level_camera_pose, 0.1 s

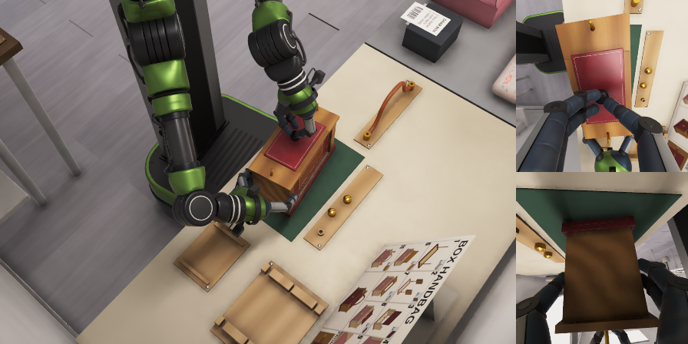R -15 1167 638, 43 59 69, -85 0 53, 94, tips 0 -56 146, 12 56 147, -12 56 147. L 40 1064 726, -2 100 1, 71 2 -71, 5, tips 0 11 146, 12 -11 147, -12 -10 146. Base. Camera 2039, -4 86 50, 100 4 0
R496792410543559569415500553094t500500500i500500500m500500500 L510766432498600501571502429005t500500500i500500500m500500500 B500500500

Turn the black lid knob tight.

R496792410543559569415500553080t500510501i500491501m500494501 L510766432500600500599500487004m500499500
